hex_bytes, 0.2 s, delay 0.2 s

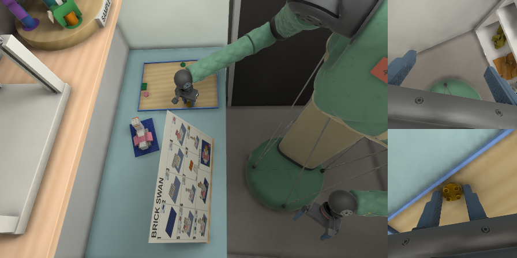R -135 1023 613, 0 100 0, -91 0 42, 35. L 373 1059 -1, -32 86 -39, -78 0 63, 110. Base. Camera 1049, -10 91 41, 99 11 0

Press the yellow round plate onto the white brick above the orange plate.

8018008008027E3800FFA800800800800800800000800800800
